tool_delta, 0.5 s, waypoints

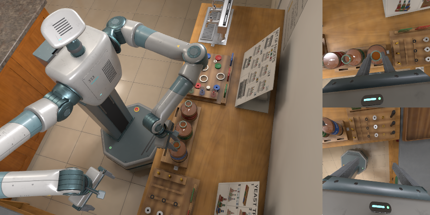R -384 962 122, 0 100 0, -52 0 -85, 128. L -92 1145 362, 28 96 -8, -28 0 -96, 38. Base. Camera 1345, -13 89 45, 99 14 0

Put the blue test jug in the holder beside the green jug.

R500500500500500500500 L497499507500500500490 B500500500
